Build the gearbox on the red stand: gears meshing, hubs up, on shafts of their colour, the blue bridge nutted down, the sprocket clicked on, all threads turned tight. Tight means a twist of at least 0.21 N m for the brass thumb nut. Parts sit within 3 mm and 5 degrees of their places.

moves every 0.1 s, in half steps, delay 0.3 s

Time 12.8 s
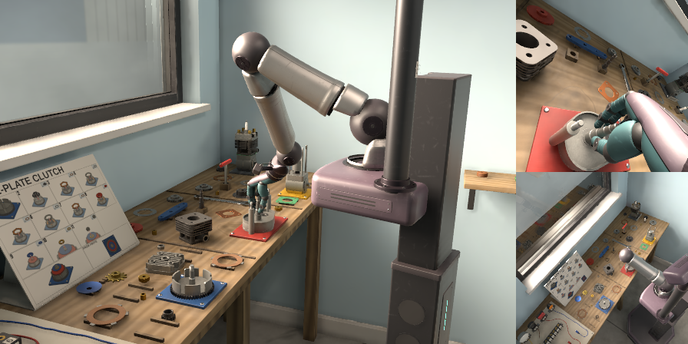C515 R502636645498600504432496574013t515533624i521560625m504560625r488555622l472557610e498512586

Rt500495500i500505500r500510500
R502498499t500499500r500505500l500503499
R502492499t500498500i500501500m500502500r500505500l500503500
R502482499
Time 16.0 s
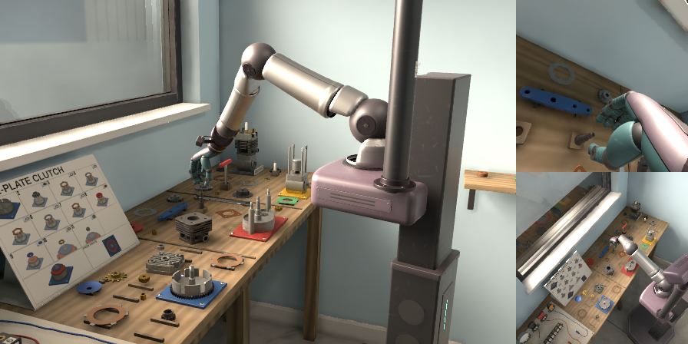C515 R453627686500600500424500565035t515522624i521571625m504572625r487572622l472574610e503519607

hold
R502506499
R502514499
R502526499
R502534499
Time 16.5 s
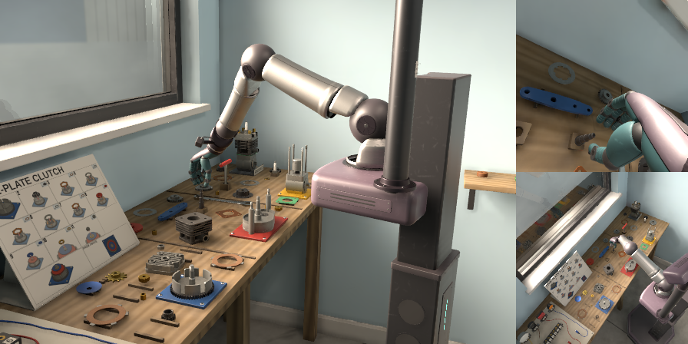C515 R453627686500600500424500565035t515522624i521571625m504572625r487572622l472574610e503520607

R504542500
R504546500502500499500
R503542501
R502534499
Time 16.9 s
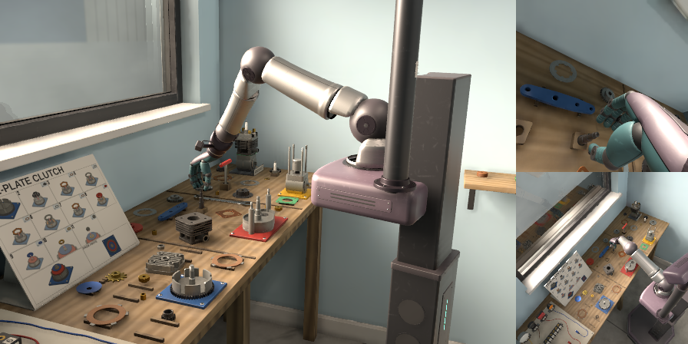C515 R453632685500600499424500565035t515522624i521571625m504572625r487572622l472574610e502523610

R502524499
R502514499
R502506499
hold
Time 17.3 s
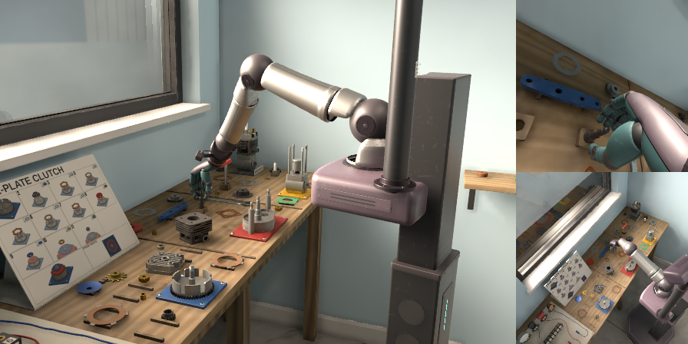C515 R453640686501600500424500564035t515522624i521571625m504572625r487572622l472574610e502527612

hold
Rt500505500i500494500m500494500r500493500l500495500
Rt500511500i500488500m500488500r500487500l500488500
Rt500511500i500488500m500488500r500487500
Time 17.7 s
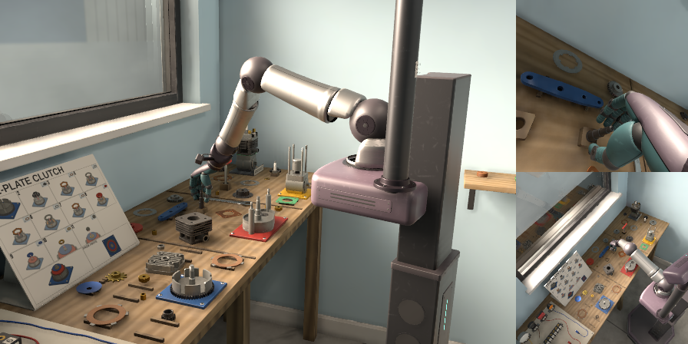C515 R453641686500600500424500565035t515522624i521571625m504572625r487572622l472574610e502528612

Rt500510500i500495500m500495500r500494499l501494499
Rt500502500i500496500m500495500r500496499l501495499
Rt500502500i500497500
Rt500499500i500499500m500499500r500498500
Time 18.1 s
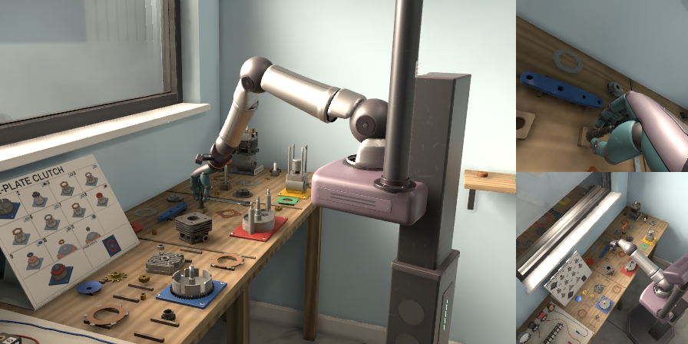C515 R453641686500600500424500565012t515533624i521560625m504560625r487560622l472562609e502528612

Rt500505499i500497499m500499499
Rt501510497i500495498m500499499r500496500l500496500
Rt501508498i500496498
Rt501505498
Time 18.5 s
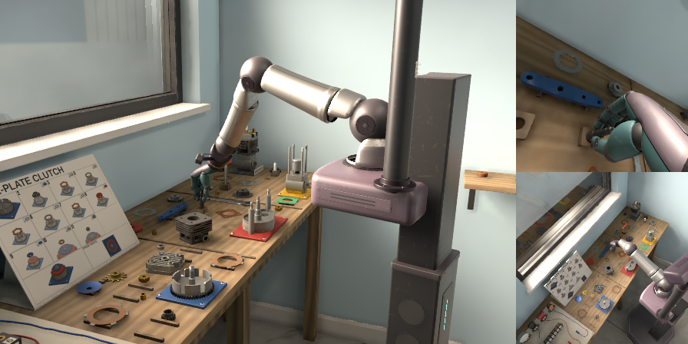C515 R453641686500600500424500565010t515533624i521558626m504558625r487558621l473559609e502528612

R504490498t500505499m500498499
R504480498i499496499
R502464499t500506498m500497499r500499500
R504454498501498502500t501507498i499495499l500499500
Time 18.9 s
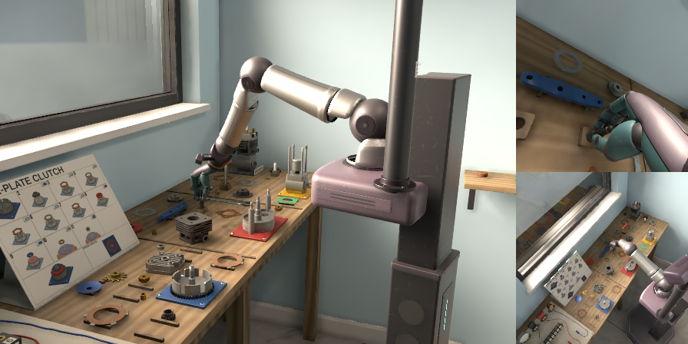C515 R453641686500600500424500565007t515536623i522557625m504558625r487554621l473555609e502528612

R516452492506496508500t501508498m500496499e520452499
R529456483512494514500t501509497i500493498m501496498r500499500e526442498
R542470476515494517500t501510497
R543484475520494517500t501511497m501495498r500499500l500499500
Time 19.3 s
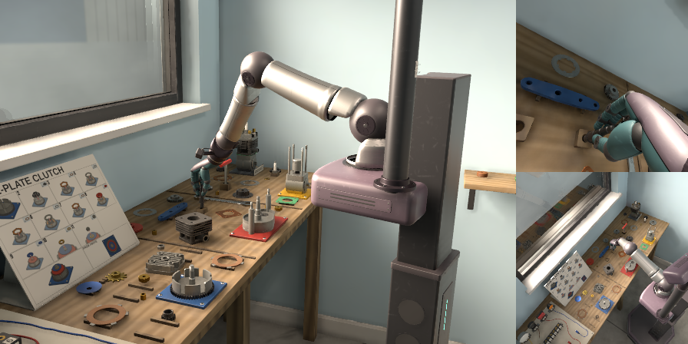C515 R453634685499600501423498564006t515536624i521557625m504558625r487553621l473555609e503522610

R543492478523492518500m500495498
R541494479525492518500
R543492482526492520500
R547494478527490522500t501508497i499494498e480522479
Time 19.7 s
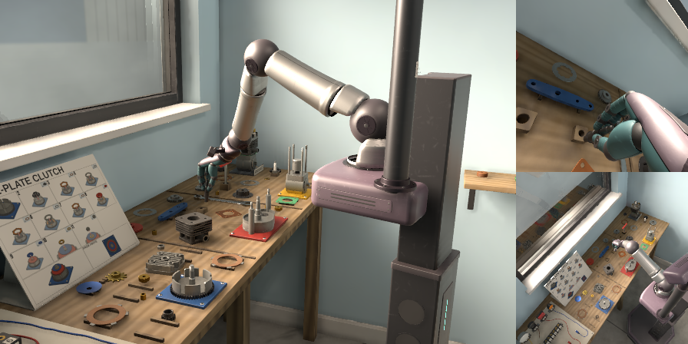C515 R459630682489599510421485560005t515537624i522556625m504558625r487552621l472554609e505517608

R574498464537484524500t500507497i499495498
R604500448545476522500t500506498
R624496440534470505500m500496498
R626494439511466483500t501510497i499495498m500496498e501506506
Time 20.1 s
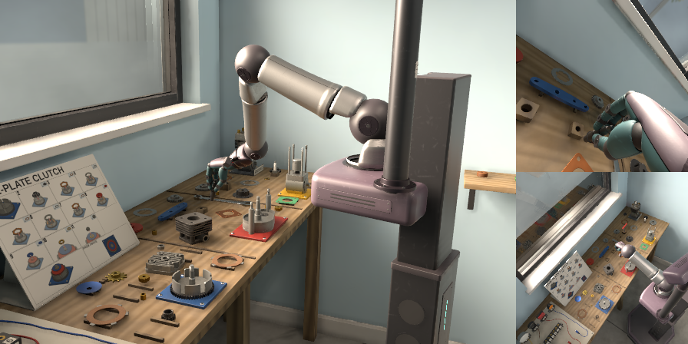C515 R468629678474593527421463549005t515537624i521556625m504558625r487552621l472554609e498521600

R617494443480466461500t501511496e513468504
R610496447456468446500m501496498e522450502
R598500458450476447500i500494498e524454508
R584502466455482456500e520472512
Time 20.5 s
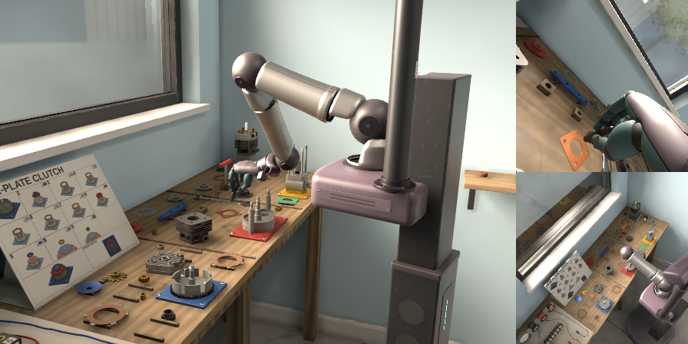C515 R486628669470589535414459530005t515536624i521556625m503557625r487552621l472554609e497525600

R562506477466490470500
R544508484479494482500
R526510489
R514510493
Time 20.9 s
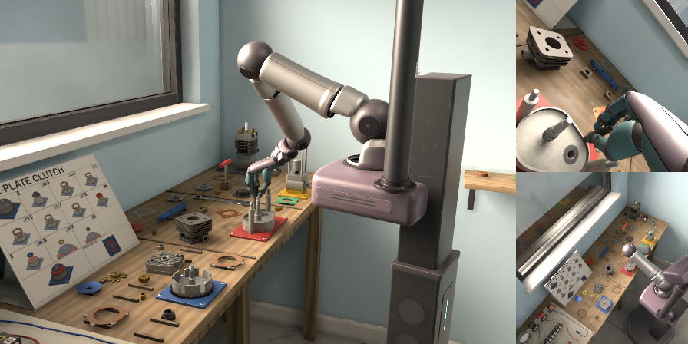C515 R503629660494600507403493523005t515537623i521556625m504558625r487552621l472554609e500518601

R507506496
hold
hold
hold
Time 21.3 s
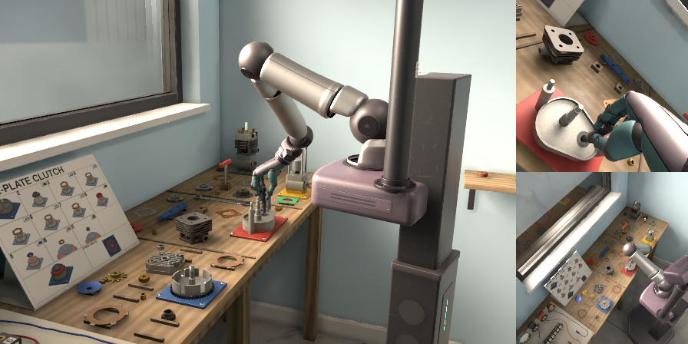C515 R508631658500600500402500521005t515537623i521556625m504558625r487552621l472554609e501518603

R503502496501500506500
R503504494503500510500
R504506495505500509500
R503504496
R502508499
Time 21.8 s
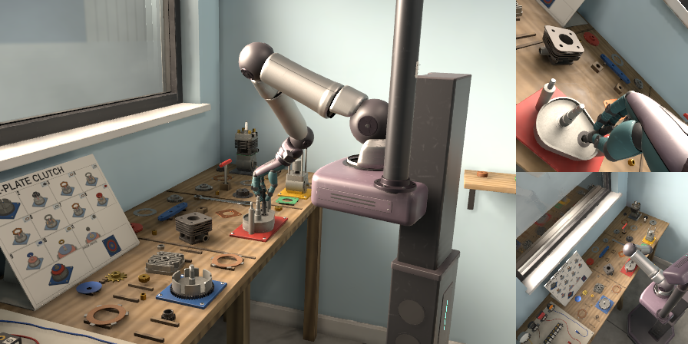C515 R508631658498600501402498521005t515537623i521556625m504558625r487552621l472554609e501519604

R502510499t500510497m500494497
R502514499
R502516499
R502516499
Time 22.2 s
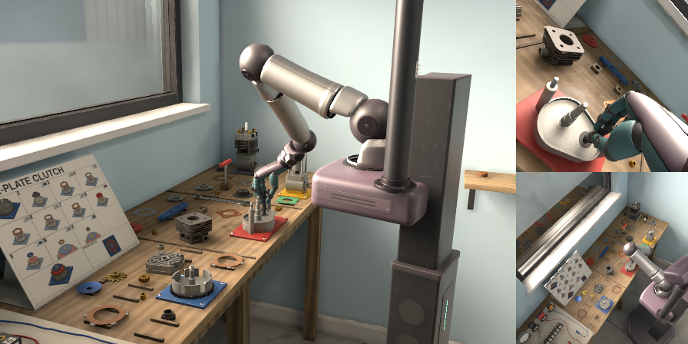C515 R508633657495600503402495521005t515537623i521556625m504558625r487552621l472554609e502520606

R504520498
R504518500
R504512500
hold
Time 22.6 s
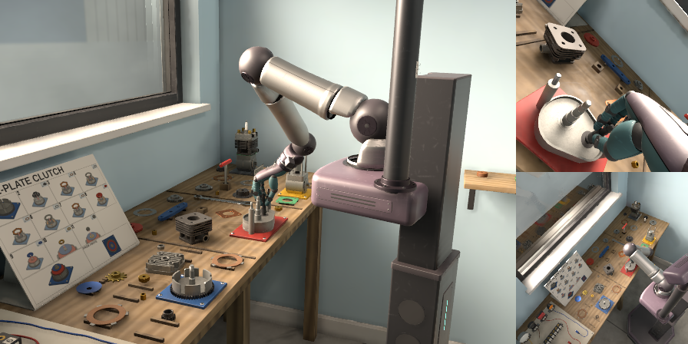C515 R507636657495600503402495521005t515537624i521556625m504557625r487552621l472555609e501522606

hold
Rt500508498i499496499m501496499
R502500499t500503500i500499500m500499500l500499500
Rt500499500i500501500m500501500r500501500l500501500
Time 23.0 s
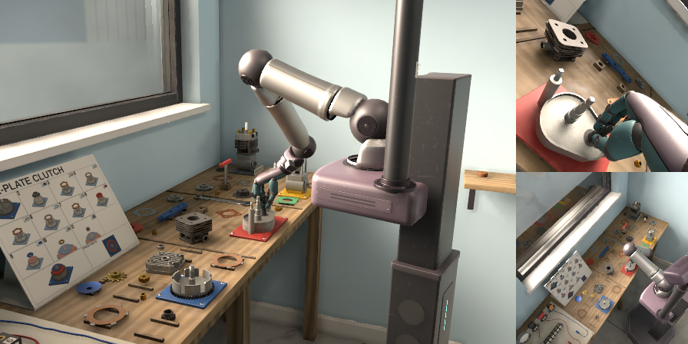C515 R508637657495600503402495521005t515537624i521556625m504557625r487552621l472556609e501523607

Rt500497500i500503500m500503500r500504500l500503500
Rt500495500i500505500m500505500r500506500l500505500
R503498501t500488500i500514500m500512500r500513500l500514500
Rt500490500i500512500l500510500
Ri500508500m500507500r500511500l500509500
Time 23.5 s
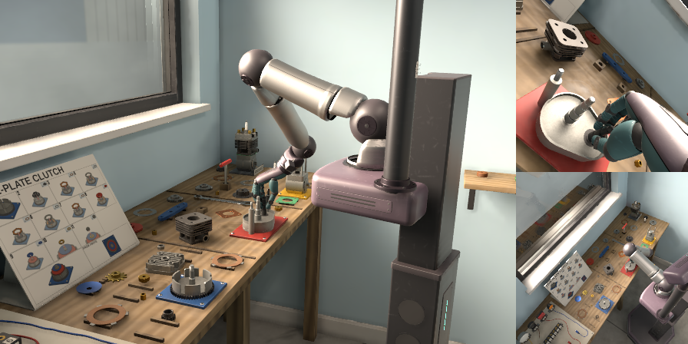C515 R508638657495600503402495521009t515534624i521558625m504560625r487554621l472558609e501523607

R502498499r500507500l500505500
hold
hold
hold
